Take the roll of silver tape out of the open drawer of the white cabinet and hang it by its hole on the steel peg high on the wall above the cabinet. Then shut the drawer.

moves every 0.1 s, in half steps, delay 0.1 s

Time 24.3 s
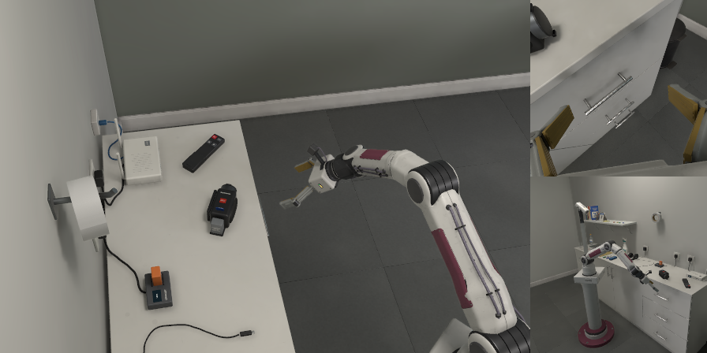C551 R535882550435572524534500594144

done
